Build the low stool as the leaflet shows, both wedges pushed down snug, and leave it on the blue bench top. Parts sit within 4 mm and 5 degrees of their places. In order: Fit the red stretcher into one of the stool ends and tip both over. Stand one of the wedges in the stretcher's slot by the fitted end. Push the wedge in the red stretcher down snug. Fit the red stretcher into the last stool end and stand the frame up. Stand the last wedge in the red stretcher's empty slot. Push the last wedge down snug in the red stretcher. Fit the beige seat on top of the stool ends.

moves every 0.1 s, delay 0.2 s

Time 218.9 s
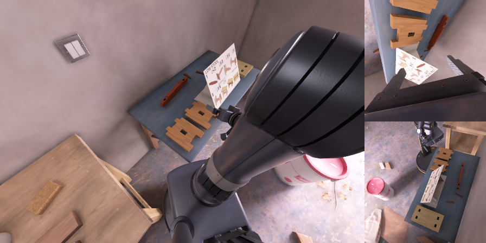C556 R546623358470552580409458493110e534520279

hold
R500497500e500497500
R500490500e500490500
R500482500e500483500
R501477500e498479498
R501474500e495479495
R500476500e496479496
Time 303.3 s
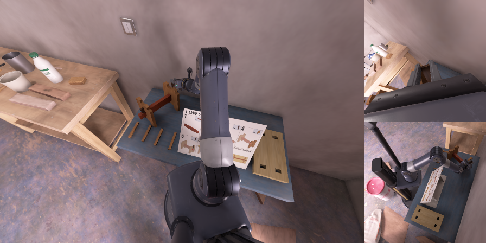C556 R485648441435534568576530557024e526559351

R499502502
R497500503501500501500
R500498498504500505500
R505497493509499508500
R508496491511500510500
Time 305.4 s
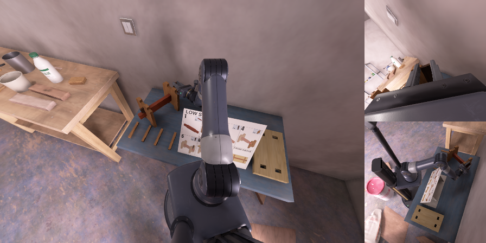C556 R489649437431499572568533566029e530572359

R502490501499499499500
R503489502494497498500
R503490503488494496500
R503494503482491494500
R503499502478490492500
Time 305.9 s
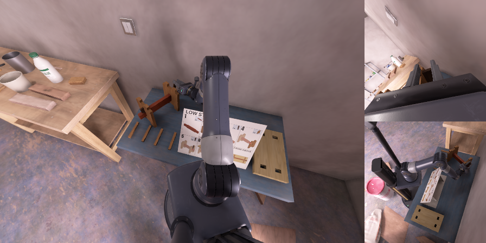C556 R490645438428508568566536566029e532567356

R504501501477490491500
R505500501478490491500
R505502500483493493500
R504504499489496495483
R500508497494498497500
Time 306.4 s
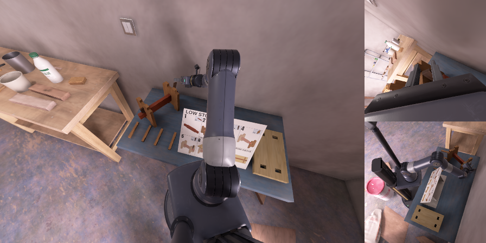C556 R492646440421541546562551560029e535561353

R496509496
R493508493501500499500
R492506491502500498500
R491508489502500497500
R491509490502500497500
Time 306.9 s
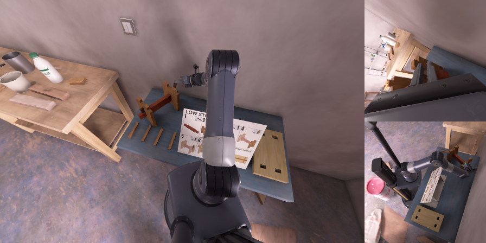C556 R490649438422546543563551559013e534561353

R493510492502499497500
R495513495502499498500
R497515497
R499516497
R500516498
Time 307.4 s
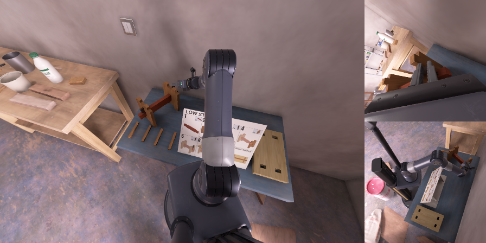C556 R487654435423546545564547561013e532562353

R500514498
R500511499
R500508499
R501506499
hold
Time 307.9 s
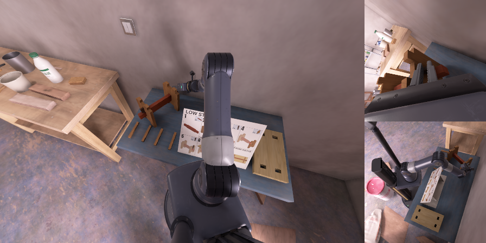C556 R487659435423546544564547561013e532565356

hold
R503497501
R505489502501500499500
R509479502
R514473500500499498500
R523475494496499496500
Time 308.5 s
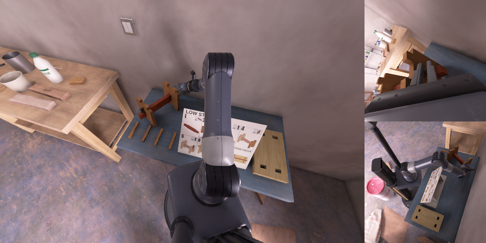C556 R488657436423546545564546561012e532564355

R530484487491498496540
R541500480483497495540
R549516474476497493540
R554528469473498490540
R553534466472499487540
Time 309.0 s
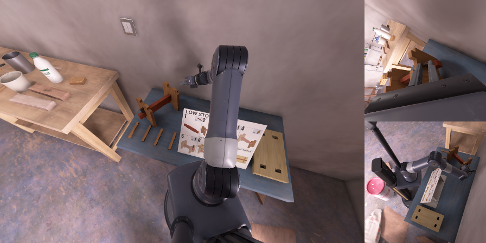C556 R502649431426557535565550557022e539557349

R553537464471501483540
R555536463472503480540
R555534464473504477540
R556531464474504473534
R555526466476505471500
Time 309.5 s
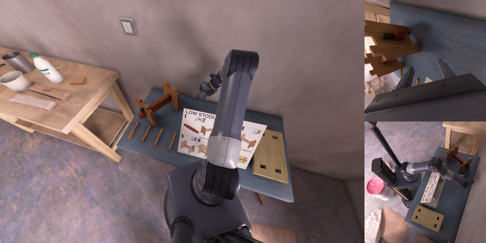C556 R535668412448585495582551525071e550563352

R554520467479507469500
R552515468481508467500
R550510468483508466500
R548506469485508466500
R548503470487508465500
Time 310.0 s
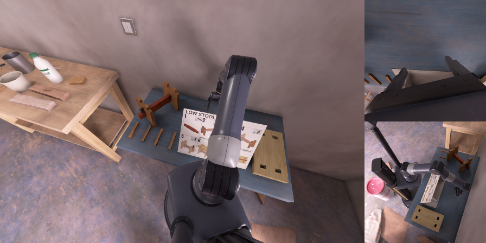C556 R562679396492593465600509502101e550568355

R547501471488509464500
R546498472490509464500
R546498471492510464500
R545500469493511464500
R545501468493513464500
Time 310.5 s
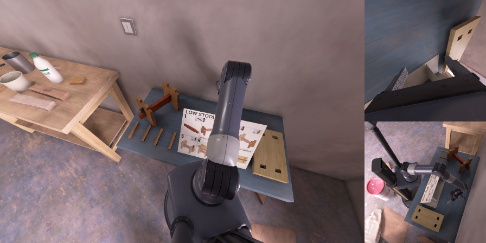C556 R590680379543568441580441489101e552578359

R544502468493513465500
R540503469494512468500
R534504473495511472500
R524503481497508480500
R514502488498505488500
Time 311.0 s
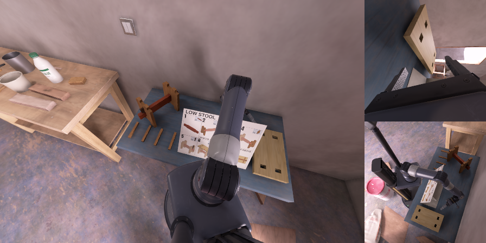C556 R612680365557531424531406485101e561594361

R506500494499502494500
hold
R500499499500500500500
hold
hold
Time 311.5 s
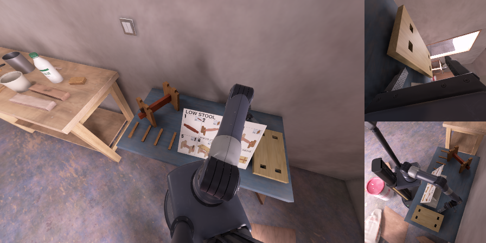C556 R620681359555516418509401487101e567604361

R500501497
R500503494
R501506490500501501500
R503507487
R506506485
R508503485
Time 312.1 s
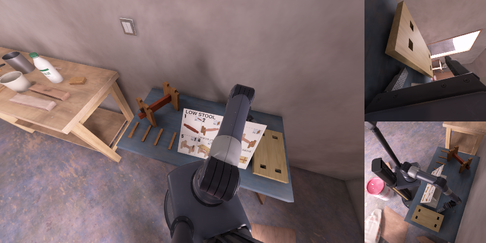C556 R620684356555516418509401487101e568604360

R508501485
R509501484
R508501486499500500500
R505501490499501500460
R503501494499500500460
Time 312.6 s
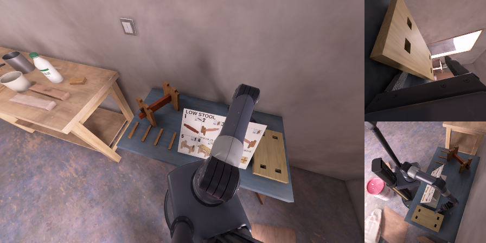C556 R624684349555517418510401487100e572602358

R502499496499500500460
R500498499500500499460
R499499499500500499460
R499499499500500500460
R500499499500500500460
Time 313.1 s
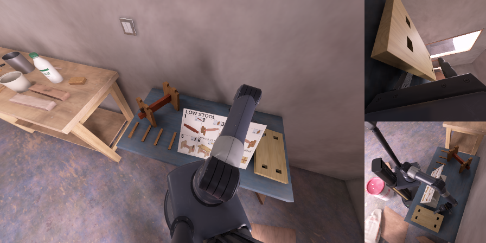C556 R625685348554516418509401487060e573602358

R500499500500500500460
hold
hold
hold
hold
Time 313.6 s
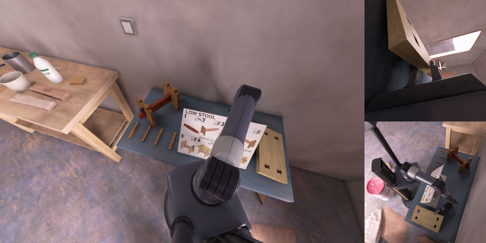C556 R625685348554516418510401487023e573602358

hold
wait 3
R498497499
hold
hold
hold
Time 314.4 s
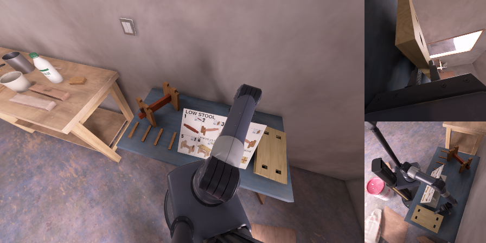C556 R625685348554517418511402486022e572601358

R499495500498500498500
R499491500496500496500
R498484501493500494500
R497478503490499493500
R497470506489497493500
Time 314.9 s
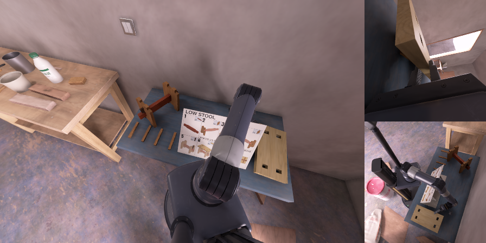C556 R625683348555515418509401488022e572601358

R497463509490495494500
R497456514492492497500
R495452518494490500500
R493447520496488502500
R491445519498486503500
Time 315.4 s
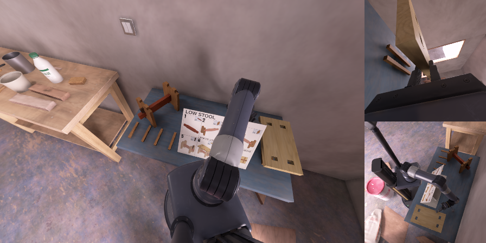C556 R623663355565501424504400502022e566590358

R488445517499485503500
R484446516499484503500
R478447515500483502500
R474450513501482501500
R468454511501480500500
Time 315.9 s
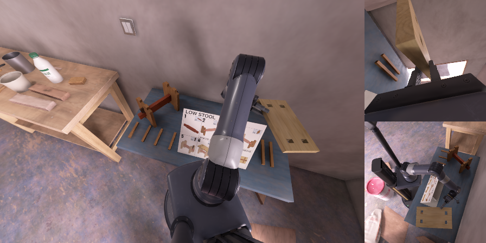C556 R615635365585510448514401503022e552559349

R462459509501479498500
R455465507501478497500
R451472506501478496500
R448479506502477495500
R446484505503477494500
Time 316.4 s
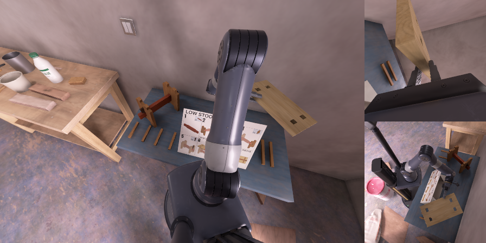C556 R594615371598513488514401505022e534537330

R445489505504477494500
R443491506504477494500
R442494507503477495500
R442495507503477496500
R442497507503478496500
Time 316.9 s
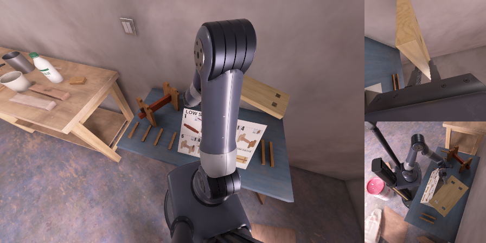C556 R566610374595509529508400504022e522531319

R441498508503478497500
R440500509503478497500
R441501509503478498500
R440505509502478498500
R440508510502478498500
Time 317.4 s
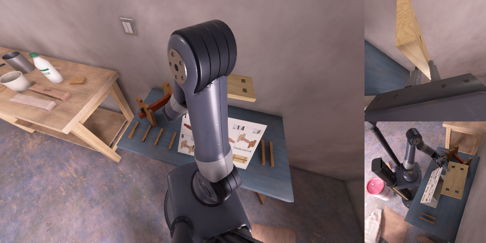C556 R530611378571507570505400505022e509529309

R441512510501479498500
R442515510501480498500
R443519510501479499500
R443523510501479500500
R444525509500480500500
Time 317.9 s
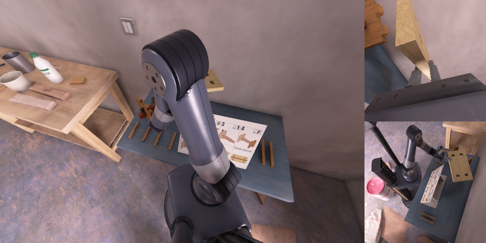C556 R497619383536509593502400509022e497534309

R445525508500480500500
R449523507500481500500
R455520506500483500500
R467514504501488500500
R480507503502493500500
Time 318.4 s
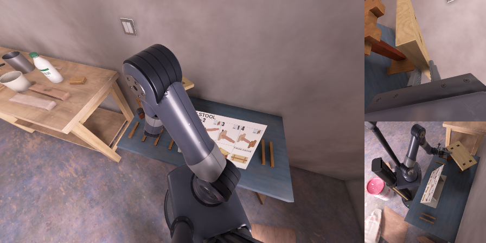C556 R469633386499516599498401516022e486542313

R492501502503497501500
hold
hold
R502497500505501501500
hold
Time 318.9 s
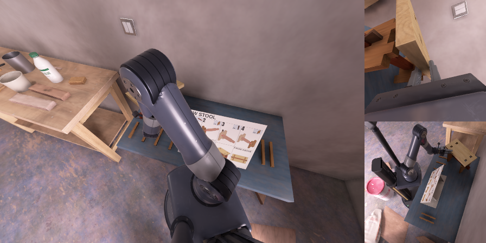C556 R463636387493517598497401517022e485544314

R501497500505500500500
hold
R502497500504500501500
R502497500504500501500
hold
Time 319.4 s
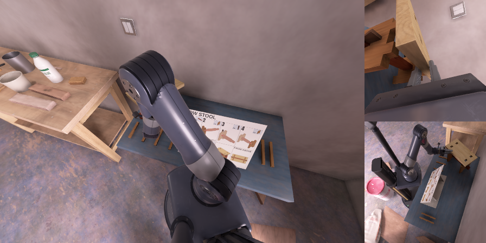C556 R463636387493515599498401515022e484545315

hold
R502498500505501501500
R502500501506501502500
R502502501506501502500
R502502500
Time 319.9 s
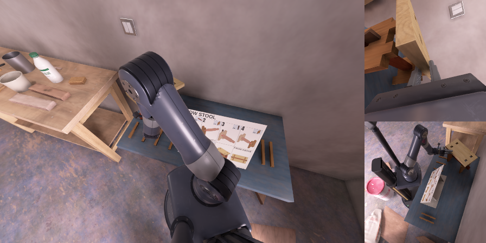C556 R463637387493512599499401512022e482547316

R502502500504501501500
R502502500
R501501499
R499498497503501500500
R498497495503502501500
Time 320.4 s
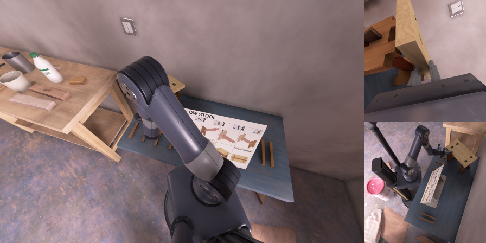C556 R464640387494510599500401510022e480550318

R498497495504502501500
R499500497505501499500
R500502498505500498500
R501502499505500498500
R501502499504500498500
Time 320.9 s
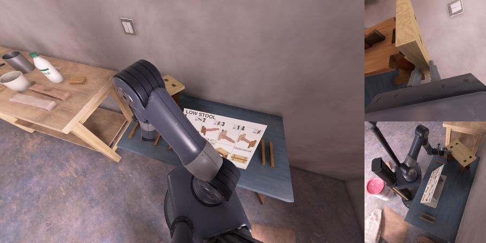C556 R462641386497508600499400508022e476552317

R501502499505500498500
R501502499504500498500
R501501500504500499500
R503500501
R504498501502499500500
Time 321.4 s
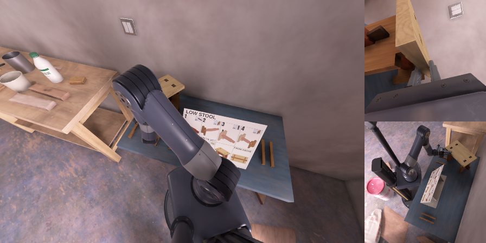C556 R462643386497505600495400504022e474556319

R506497499502499499500
R505498498504499500500
R503500498506500502500
R502501498507501503500
R501502498506500503500
